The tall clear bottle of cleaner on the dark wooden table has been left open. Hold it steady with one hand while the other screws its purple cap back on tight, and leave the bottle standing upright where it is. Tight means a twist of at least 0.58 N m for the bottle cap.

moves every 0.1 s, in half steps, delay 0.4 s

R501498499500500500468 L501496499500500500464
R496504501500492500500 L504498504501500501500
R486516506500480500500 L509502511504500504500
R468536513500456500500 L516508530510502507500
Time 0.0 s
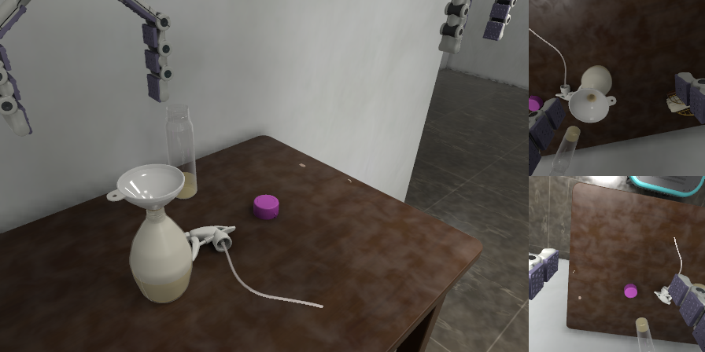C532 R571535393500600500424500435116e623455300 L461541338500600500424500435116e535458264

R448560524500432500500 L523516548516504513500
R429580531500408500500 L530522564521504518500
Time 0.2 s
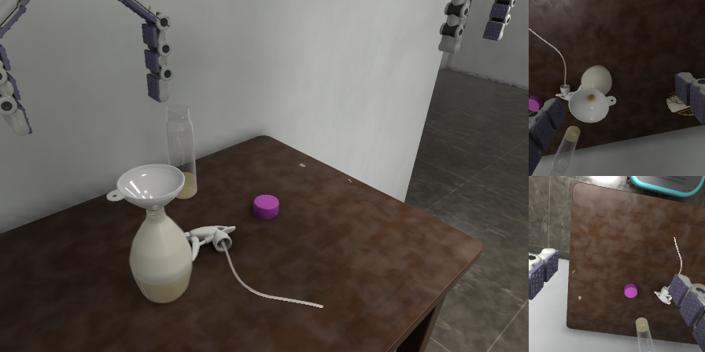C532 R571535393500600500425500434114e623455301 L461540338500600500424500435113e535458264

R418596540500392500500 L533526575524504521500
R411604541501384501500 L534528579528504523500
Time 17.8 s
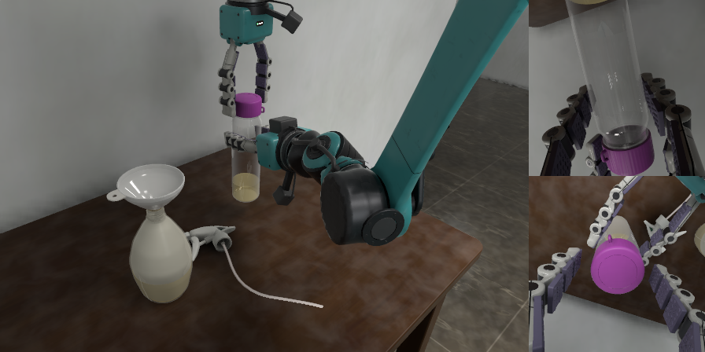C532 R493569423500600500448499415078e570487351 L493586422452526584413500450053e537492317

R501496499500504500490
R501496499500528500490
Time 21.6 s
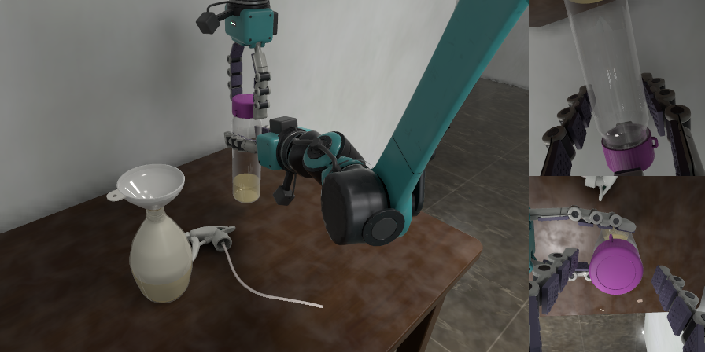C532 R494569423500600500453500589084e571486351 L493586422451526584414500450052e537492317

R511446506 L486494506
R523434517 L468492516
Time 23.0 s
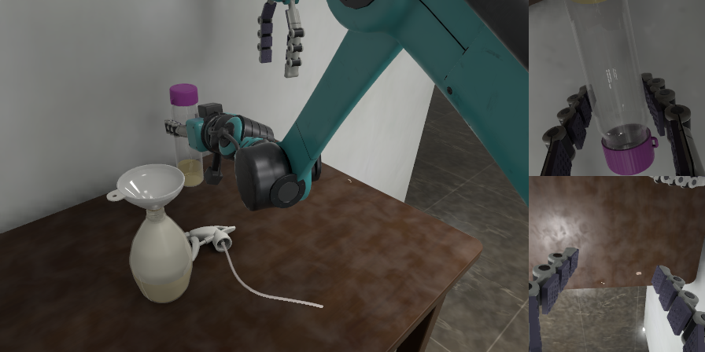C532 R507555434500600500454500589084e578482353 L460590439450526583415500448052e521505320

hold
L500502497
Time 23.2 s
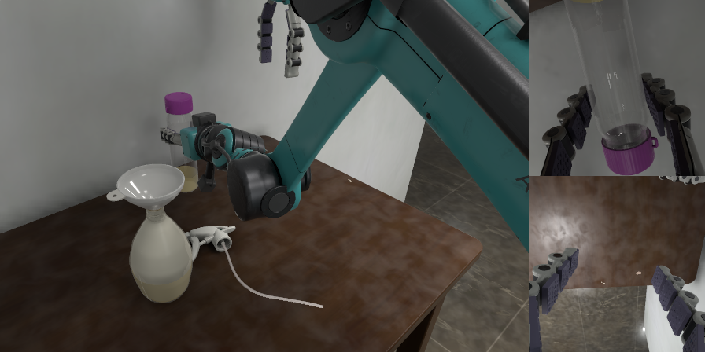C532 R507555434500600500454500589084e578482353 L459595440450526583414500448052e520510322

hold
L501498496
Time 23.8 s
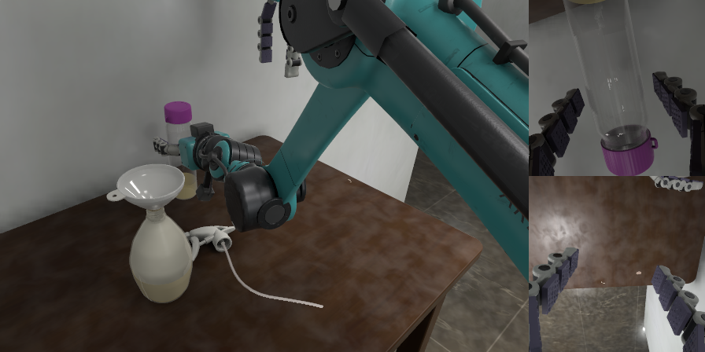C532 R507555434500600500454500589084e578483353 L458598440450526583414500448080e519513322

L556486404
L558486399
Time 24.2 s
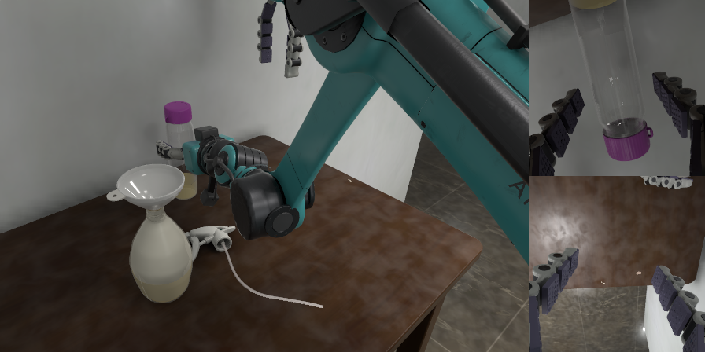C532 R507555434500600500454500589084e578483353 L463597432450526583414500448080e520508321

L527492456
L514494477
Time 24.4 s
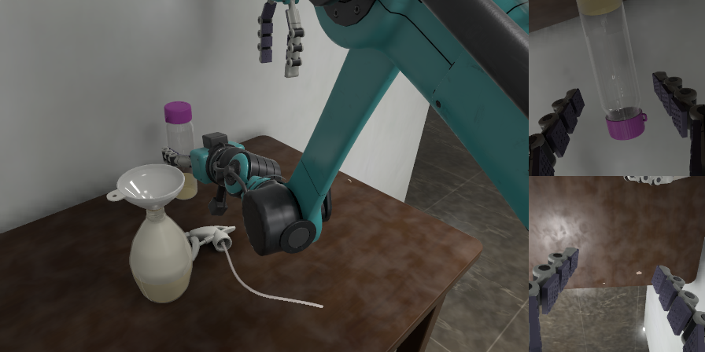C532 R507554434500600500454500589084e578483353 L468596424450526583414500448080e522503319

hold
hold
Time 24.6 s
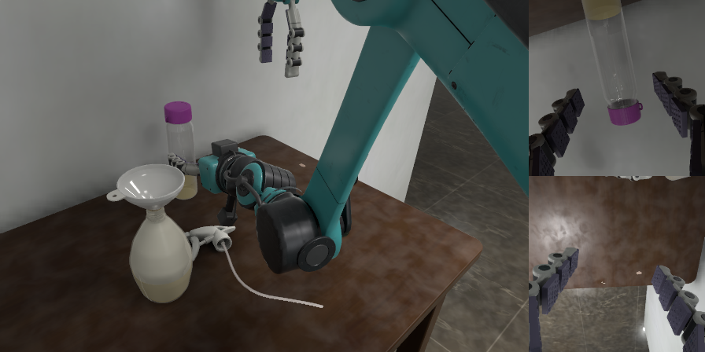C532 R507554434500600500454500589084e578483353 L471596417450526583414500448080e523501318

hold
hold
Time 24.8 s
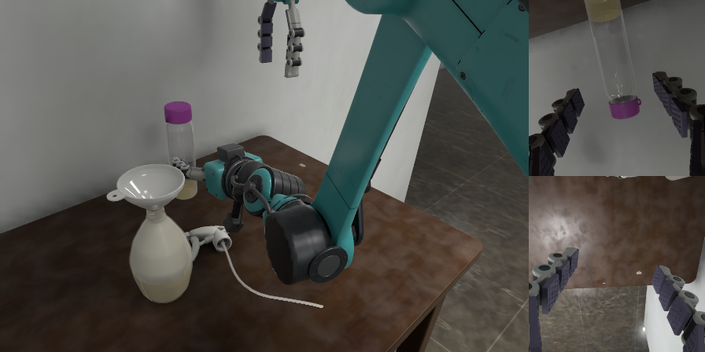C532 R507554434500600500454500589084e578483353 L473595415450526583414500448080e523499318

hold
hold
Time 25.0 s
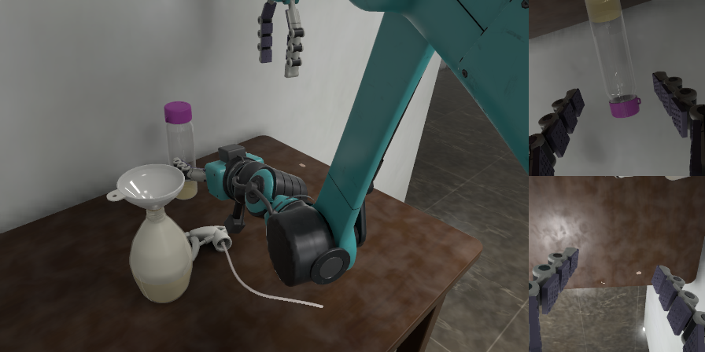C532 R507555434500600500454500589084e578483353 L473595415450526583414500448080e524499318

hold
hold
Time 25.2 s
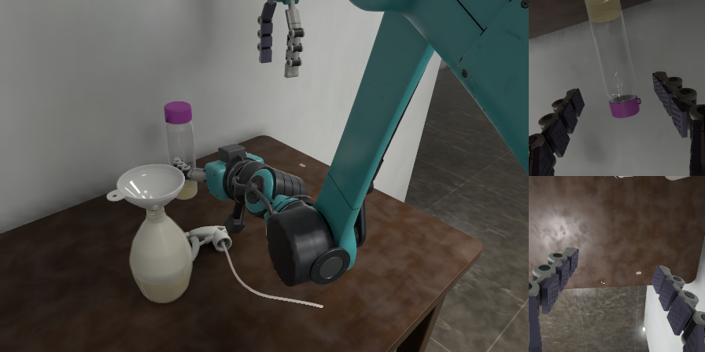C532 R507555434500600500454500589084e578483353 L473595415450526583414500448080e524499318

hold
hold
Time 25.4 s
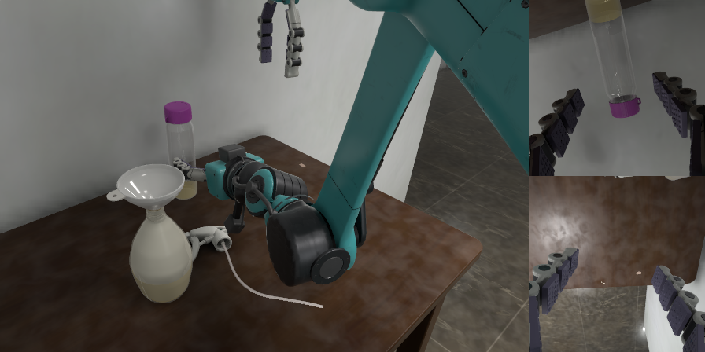C532 R507555434500600500454500589084e578483353 L473595415450526583414500448080e524499318

hold
hold
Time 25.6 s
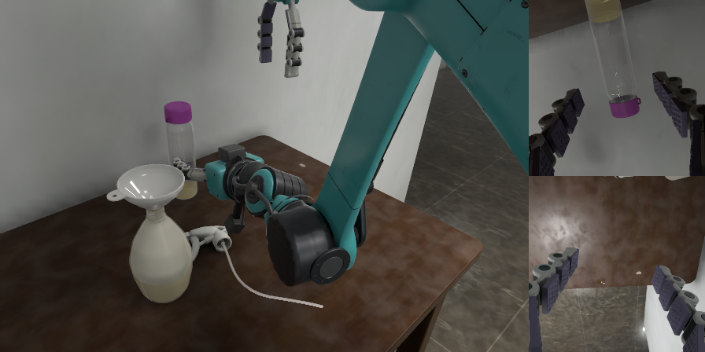C532 R507555434500600500454500589084e578483353 L473595415450526583414500448080e524499318

done
